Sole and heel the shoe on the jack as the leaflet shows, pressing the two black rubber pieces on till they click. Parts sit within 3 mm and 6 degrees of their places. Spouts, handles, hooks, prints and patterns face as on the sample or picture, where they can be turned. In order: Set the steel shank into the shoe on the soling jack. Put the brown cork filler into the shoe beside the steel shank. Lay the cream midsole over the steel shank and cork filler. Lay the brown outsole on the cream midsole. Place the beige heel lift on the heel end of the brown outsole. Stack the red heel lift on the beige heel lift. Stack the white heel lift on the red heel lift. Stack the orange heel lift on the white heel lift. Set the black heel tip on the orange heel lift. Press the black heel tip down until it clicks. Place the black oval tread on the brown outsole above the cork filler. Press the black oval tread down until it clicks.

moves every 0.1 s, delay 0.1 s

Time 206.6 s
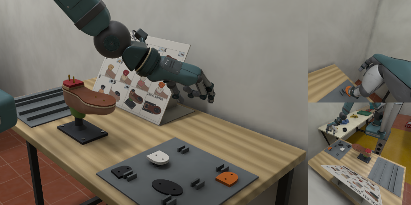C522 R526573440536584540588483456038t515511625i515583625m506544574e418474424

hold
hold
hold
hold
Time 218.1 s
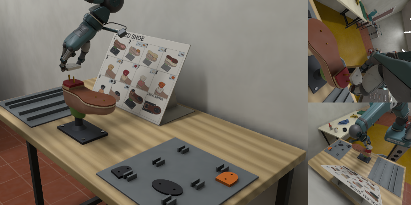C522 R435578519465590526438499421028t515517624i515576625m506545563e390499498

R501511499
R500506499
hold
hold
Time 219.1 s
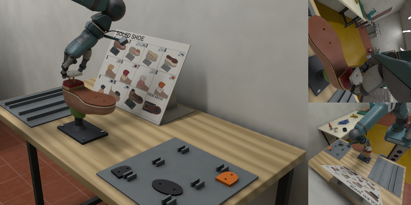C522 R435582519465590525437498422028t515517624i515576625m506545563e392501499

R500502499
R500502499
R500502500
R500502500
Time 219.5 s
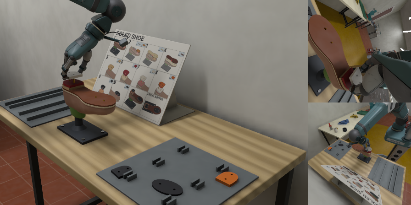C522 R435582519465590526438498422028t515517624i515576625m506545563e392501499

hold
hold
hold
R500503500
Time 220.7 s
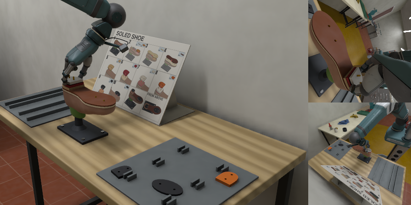C522 R436587519465590526438498422028t514517624i515576625m506545563e393503499

Rt500499500i500501500
Rt500497500i500503500
Rt500495500i500505500
Rt501493500i501507500m500499505
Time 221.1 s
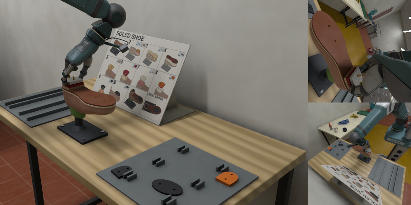C522 R436587519465590526438498422033t514514624i515580625m506545563e393503499

Rt501495500m500498507
Rt501498500i500502500m500499509
hold
Rm500501504
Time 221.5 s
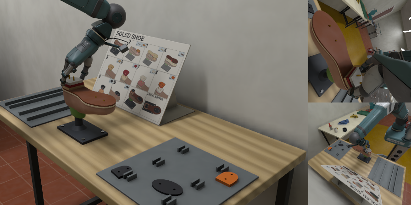C522 R436587519465590526438498422039t515509624i515584626m506543572e393503499

hold
hold
R500498500m500500501
R500494500
R499490500
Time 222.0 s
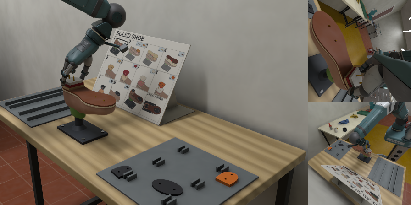C522 R436586519465590526438498422039t515509624i515584626m506544574e393503499

R499489500
R500488499
R506487498502499498500
R512486497506498496500
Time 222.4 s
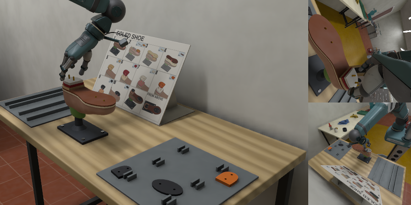C522 R436581519466590527438500422039t515509624i515584626m506544574e391501498

R519482495510496493500
R523478493512494490500
R522479492511494491500
R516484494508495493500
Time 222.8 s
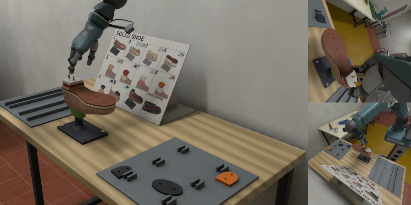C522 R445573517474589538445518419039t515509624i515584626m506544574e390496494

R509492498504498496500
hold
R500500500
hold
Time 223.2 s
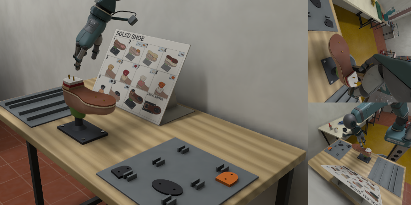C522 R447571516476588540447523418039t515509624i515584626m506544574e390495493

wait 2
Ri500501500
Rt500495501i500506501
Rt500487500i500514500
Rt500482499i500518498
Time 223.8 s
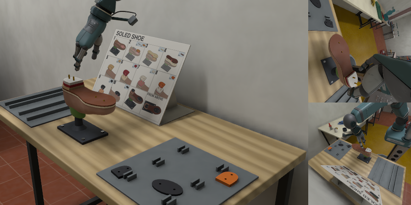C522 R447571516476588540447523418048t515504625i515591626m506544574e390495493

Rt500483498i500515497
hold
hold
hold
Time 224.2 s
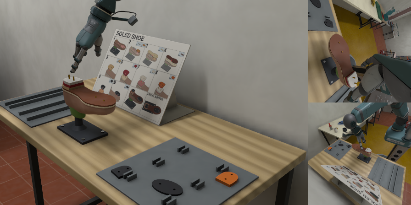C522 R447571516476588540447523418072t515488623i515606623m506544574e390495493

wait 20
B506500500
B518500500
B535500500
B549500500
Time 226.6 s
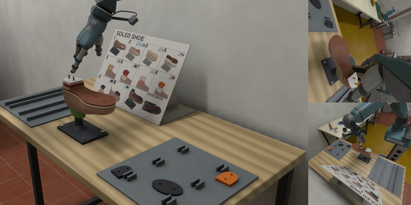C522 R450571513476588540447523418072t515488623i515606623m506544574e394495488

B557500501
B558500501
B554500501
B545500501
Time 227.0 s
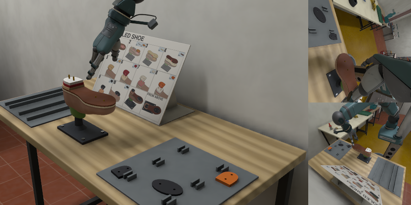C522 R466571496476588540447523418072t515488623i515606623m506544574e410495471

B531500501
B514500501
hold
hold
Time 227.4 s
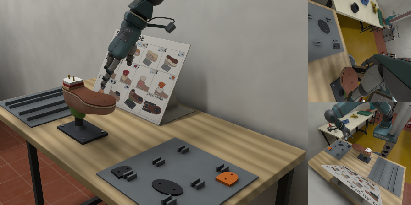C522 R474571488476588541447523418072t515488623i515606623m506544574e416495466

hold
hold
hold
hold
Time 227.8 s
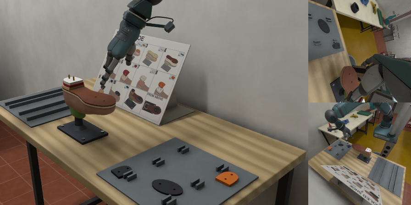C522 R473571489476588540447523418072t515488623i515606623m506544574e415495466

hold
hold
hold
hold
hold
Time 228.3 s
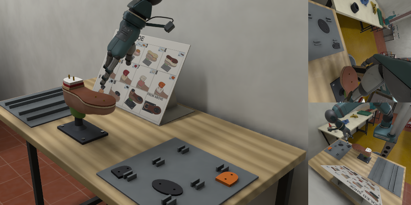C522 R473571489476588540447523418072t515488623i515606623m506544574e415495466

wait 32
R511507496505497495500t500506502i500494502
R523515492510493490500t500516501i500481497
R534522486513489485500
R539525483513487481500t500511498i500487491
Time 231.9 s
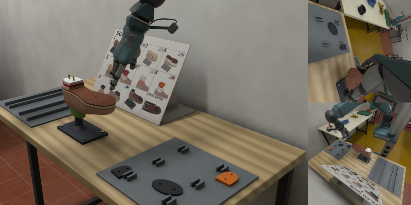C522 R481576487482586548458538417050t515501625i515588622m506544574e417496463

R541527482512486479500t500507494i500495493
R542527481510485478500t500510487i500496492
R542528479508484477500t500509486i501496493
R542528478506483476500t500506495i500497497
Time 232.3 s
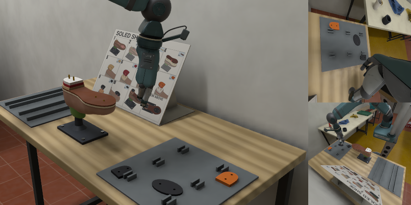C522 R499587479495581559490558419034t516513613i515581612m506544574e419497457

R542527476504483476500t500502502i501493496m500500498
R542526474501484476500t500500497i500499498m500500501
R541527472499484476500t499502497i500498500m500500499
R540527471497484475500t499506496i500497500m500500497
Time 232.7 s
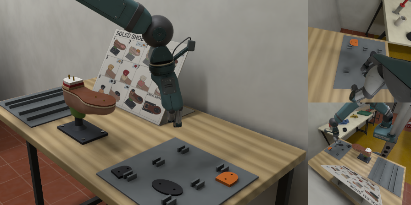C522 R516598469506579561528557423030t516515610i516578609m506544574e423501451

R540527469494484475500t499499500i500500499m500500501
R540527467492485475500t500502501i500497498m500500499
R539527466490486475500t501504500i501495498m500500497
R537527464488487476500t501498498i500504500m500500501
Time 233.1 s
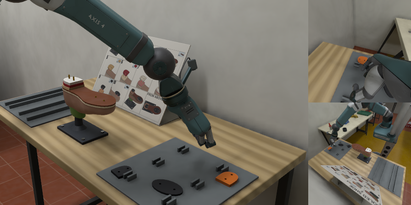C522 R533609457520581556560535428025t515518611i516574608m506544572e428511446

R536527463486488477500
R533526465486490478500i499506501
R522523475490494484500
R511518486494497491500
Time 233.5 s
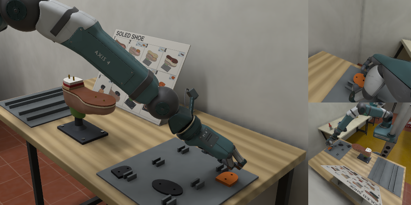C522 R546620444535582545576504435031t516515608i516579609m506544574e433525441

R504510494
R501504497
hold
hold
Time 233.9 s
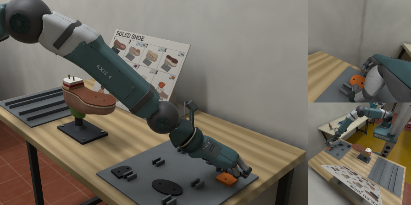C522 R547623443537582544576500435031t516515608i516579609m506544574e434528440

R500504500
R500509500
R500513501
R500514501
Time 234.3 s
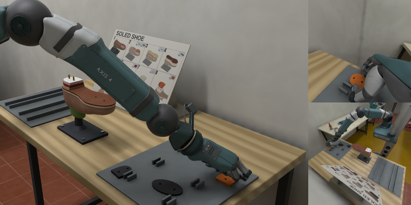C522 R547625443537582544576500435031t516515608i516579609m506544574e434531440

R500512500
R500508499
hold
R499502500t500504498i501495499
